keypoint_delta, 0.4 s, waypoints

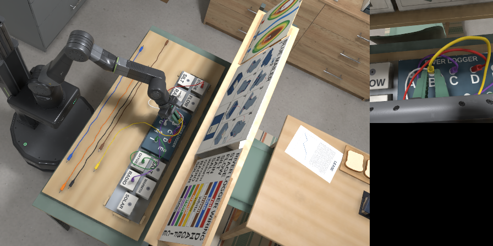R 208 1562 712, 52 82 -25, -43 0 -90, 11. Base. Camera 1667, 14 90 40, 99 -16 0

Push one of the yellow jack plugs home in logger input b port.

R501508501495499490504499509 B500500500
